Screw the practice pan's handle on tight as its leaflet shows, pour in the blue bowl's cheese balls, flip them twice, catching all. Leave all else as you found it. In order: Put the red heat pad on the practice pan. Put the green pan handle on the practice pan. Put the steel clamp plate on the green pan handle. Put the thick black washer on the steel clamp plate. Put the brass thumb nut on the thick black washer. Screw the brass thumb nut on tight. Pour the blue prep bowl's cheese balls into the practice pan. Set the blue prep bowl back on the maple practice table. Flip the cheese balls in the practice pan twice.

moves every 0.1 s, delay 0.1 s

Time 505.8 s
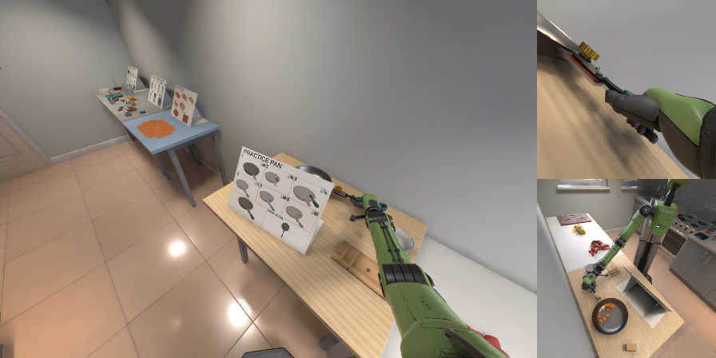C541 R614669393523586545525450583000t567575583i522545584m505547590r488539582e577614286 E494541

Ri500508510m500509511r500508511e502511498
Rt493504499i501509510m500511510r500509511e502510498
Ri500510509m500512509r501510510e502511497
Ri500510508m500513509r500511510e502511497
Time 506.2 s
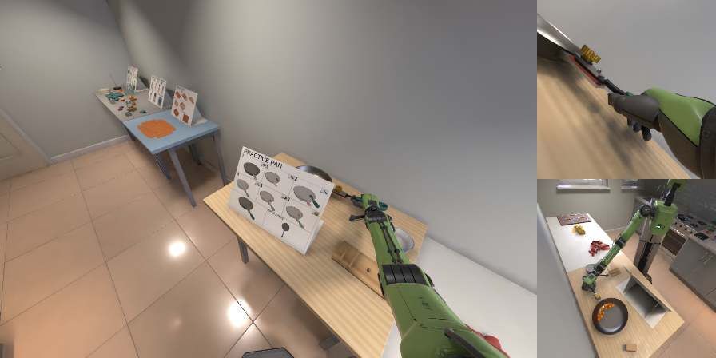C541 R614670393523586545526450583000t562576584i522554595m505557602r489547595e577614286 E494541

Rt496503499i500505506m499514508r500512509e502511497
Ri500501505m499515507r500513508e502511497
Rt507487512i500500504m499514506r500514507
Rt520466517i500501505m500511505r500512506e499498503
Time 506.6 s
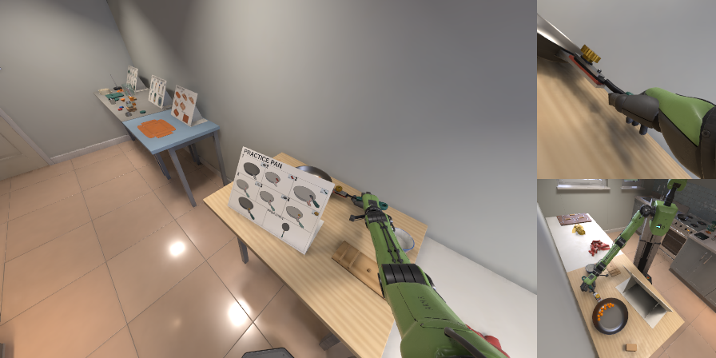C541 R615670393523586545526450583000t561577585i522561603m504575613r489562606e576612287 E494541

Rt520464513i500502505m500508504r500509505e500504500
R500505499495498494500t519465503i500502505m500506504r500507504e502514496
R501503501t521456493i500503504m500505504r500508504
Rt519454489i499503504m500505503r499508504
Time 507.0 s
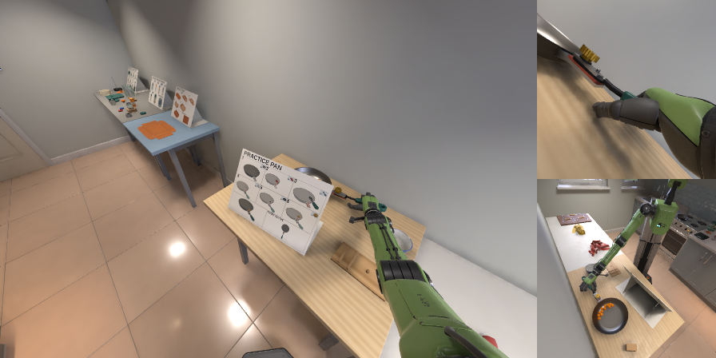C541 R615669393526586543522451584017t583542598i522563610m504586618r489575613e577614287 E494541

R500506498499500500500t515453488i499503504m500506503r499507503
R500508499t507454478i499503504m500506503r500506503
Rt497460485i500504504m500505503r500506503
Rt489467497i500504504m500505502r500506503
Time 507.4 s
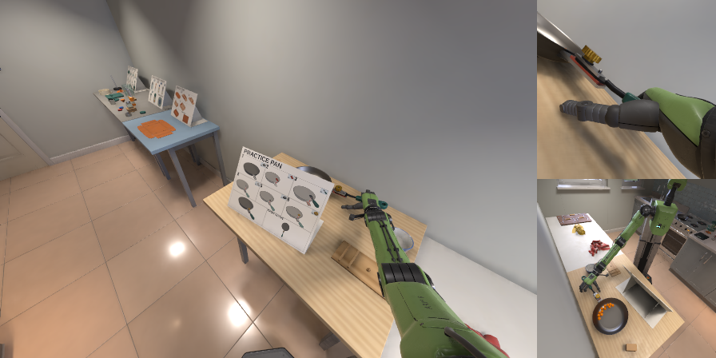C541 R614669393524587543524452584064t609501576i521568615m504593623r488584618e576614287 E494541

R506504498t479477513i501505504m500506502r500506502
Rt480485518i501505503r500506502
Rt481488517i501505503r500506502
Rt482489516i500505503r500506501
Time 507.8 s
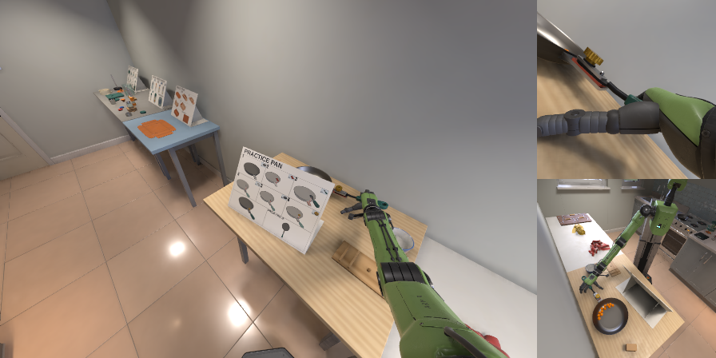C541 R614668394524587542525452584091t603481572i522574620m504600625r488592621e577614287 E494541

R508508497t482490516i500505503r500506501
R508505497t481490516i500505502
R509502497t480490516i500506502
R511497497t480490515i500506502
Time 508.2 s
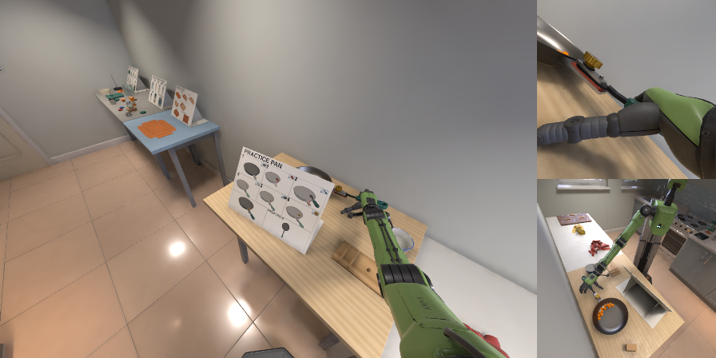C541 R612667394523588542526453584096t598479579i522581623m504600625r488599622e577615286 E494541

R512489497i500505502
R512480498501499494500i500506501
R511472496502499495500t491496506i500506501
R508464491503500496500t496498501i500507500
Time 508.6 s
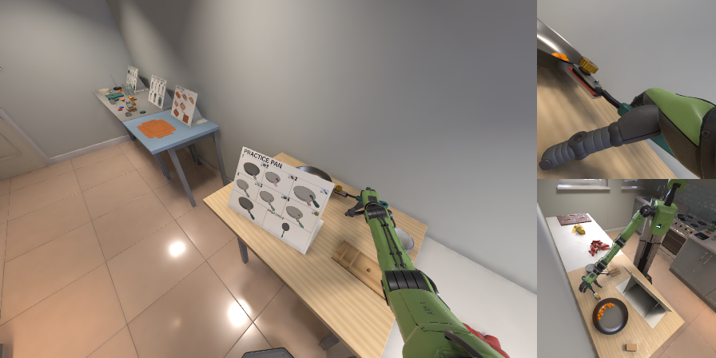C541 R614661392526587541524453585096t581470591i522588625m504600625r488599622e580616281 E494541

R504463483503500497500i499506500r500501500
R503463479502501498500t499499500i499506500
R501468479502501498500i499505500
R500474482i500504500
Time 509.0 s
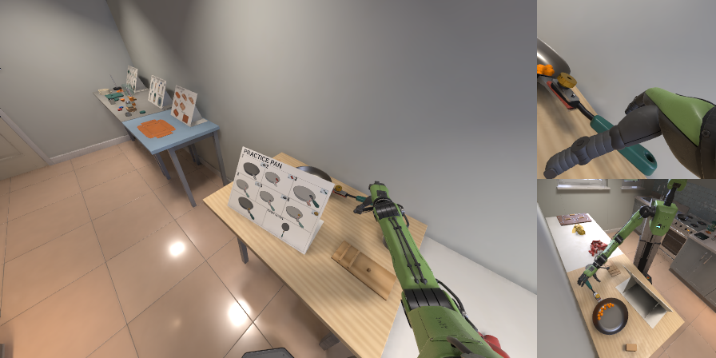C541 R616646386529585544524449583096t579468591i521597626m504600625r488600622e589616270 E494541

R500481486
R500485490500501499500
R500490493
hold
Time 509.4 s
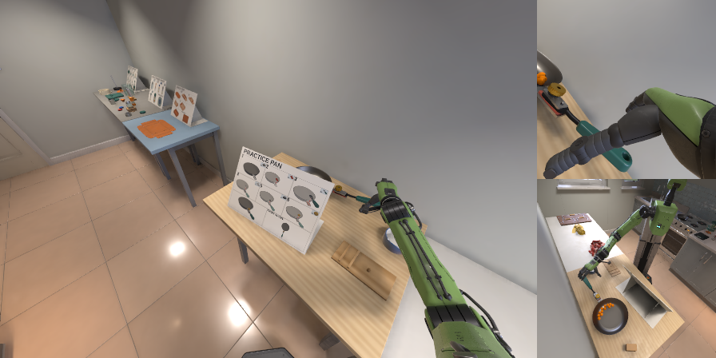C541 R616638380531584545523448582096t579468592i521600625m504600625r488600622e594614264 E494541

hold
hold
hold
hold
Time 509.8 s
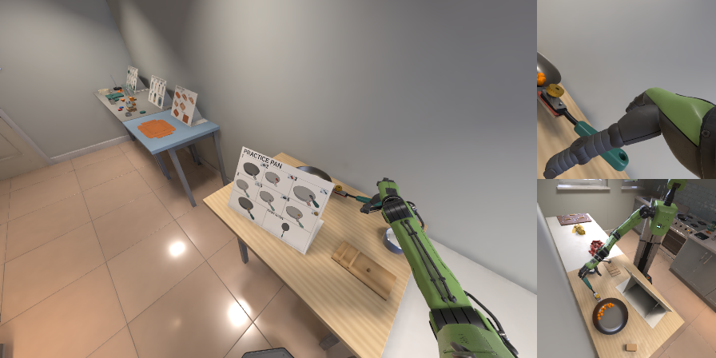C541 R616638380531584545523448582096t579468592i521600625m504600625r488600622e595614264 E494541

hold
hold
hold
hold
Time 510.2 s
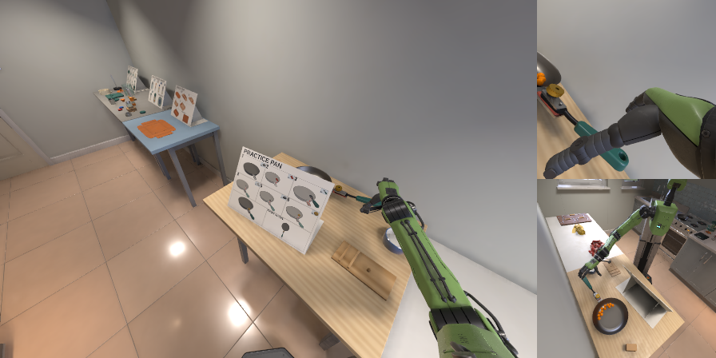C541 R616638380531584545523448582096t579468592i521600625m504600625r488600622e595614264 E494541

hold
hold
hold
hold
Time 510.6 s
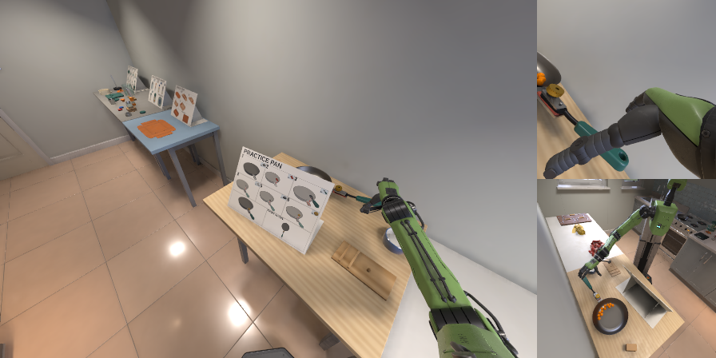C541 R616638380531584545523448582096t579468592i521600625m504600625r488600622e595614264 E494541

done
